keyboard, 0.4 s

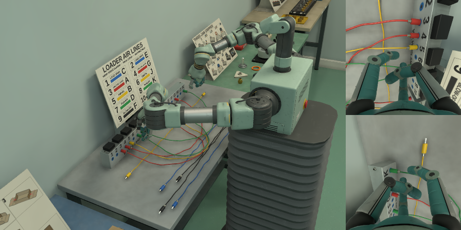R 62 1068 1978, -20 92 33, 47 38 -80, 28, tips 0 28 102, 17 9 146, -17 9 146. L -202 1067 1501, -38 92 -3, -92 -38 -7, 29, tips 0 -29 103, 17 -9 146, -17 -10 146. Base. Camera 1160, -3 54 84, 100 5 0

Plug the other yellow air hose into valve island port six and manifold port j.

R> d19 f2 w1 i1 e23 L> a17 f1 s64 q24 j1
